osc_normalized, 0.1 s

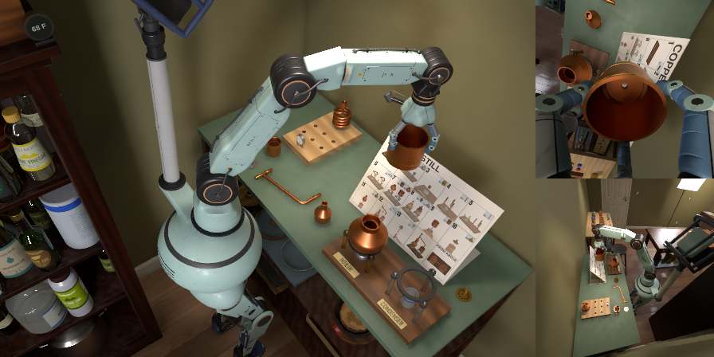R 491 -246 1239, 0 1 -100, 99 -17 0, 96, tips 0 -55 147, 48 28 147, -50 28 147. Base. Camera -386 -792 2157, 38 54 -75, 82 -57 0

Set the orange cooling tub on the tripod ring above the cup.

[-0.083, -0.123, 0.006, 0.000, 0.000, 0.000, -0.14, 0.000, 0.000, 0.000, 0.000, 0.000, 0.000, 0.000, 0.000, 0.000, 0.000, 0.000, 0.000]
